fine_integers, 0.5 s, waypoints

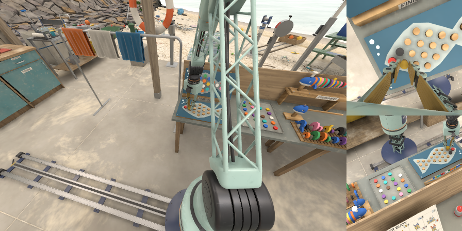R 666 -315 67, 0 0 -100, -95 -32 0, 29. Base. Camera 51 173 772, 60 -32 -73, -46 -89 0
66603,-31489,6652,25531,-18303,-56,2905,0,0,0

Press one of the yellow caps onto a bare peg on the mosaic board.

66544,-31611,5430,25597,-18264,1,0,25,17,-3
